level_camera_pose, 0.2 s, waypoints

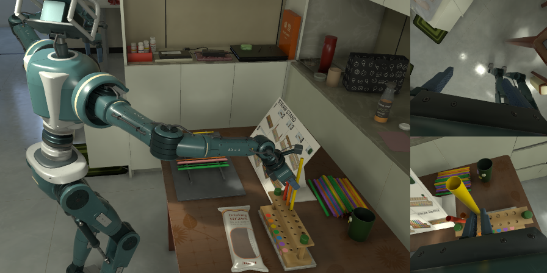R 334 787 1009, 63 77 12, 20 -1 -98, 10. L -518 670 1821, 0 100 0, 66 0 -75, 110. Base. Camera 1766, 2 52 85, 100 -4 0
R583697502563577512520499402010 L371668705500600500566500425110 B500500500

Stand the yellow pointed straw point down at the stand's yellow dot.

R584698502563577512520499402008
